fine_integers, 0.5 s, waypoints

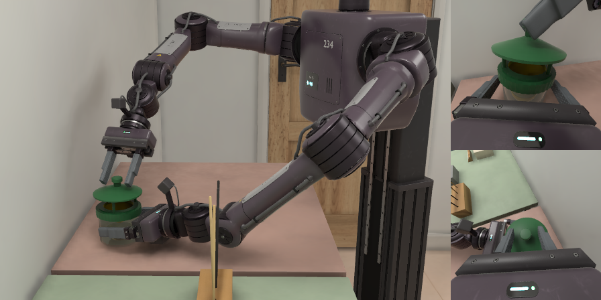R 628 -29 994, 46 55 -70, 77 -64 0, 50. L 625 -28 893, 66 -73 -17, -74 -67 0, 110. Base. Camera 847 1137 1406, -36 -89 -28, -93 38 0
62845,-2950,99442,-23818,-11141,-9964,5007,62525,-2790,89295,18984,-8366,15934,11000,0,0,0

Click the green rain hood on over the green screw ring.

60403,-6272,105442,-23833,-11148,-9950,5007,59581,577,93295,19113,-8392,15922,11000,-63,20,-3
